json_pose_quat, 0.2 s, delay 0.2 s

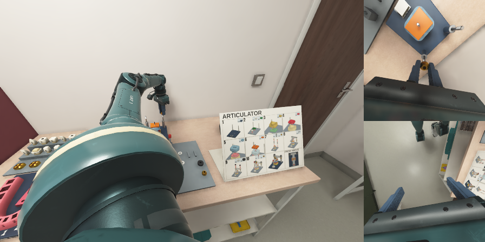R 389 -148 372, 0 0 -100, 0 100 0, 110. L 319 754 131, 0 0 -100, -19 98 0, 21. Base. Head 60 32. Camera 74 77 512, 42 73 -53, 86 -50 0
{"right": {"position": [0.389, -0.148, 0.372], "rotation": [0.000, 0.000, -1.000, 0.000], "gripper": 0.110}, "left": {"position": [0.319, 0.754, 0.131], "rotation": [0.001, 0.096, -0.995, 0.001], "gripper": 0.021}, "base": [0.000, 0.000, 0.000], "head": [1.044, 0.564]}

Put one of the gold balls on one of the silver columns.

{"left": {"position": [0.319, 0.754, 0.121], "gripper": 0.013}, "head": [1.042, 0.564]}
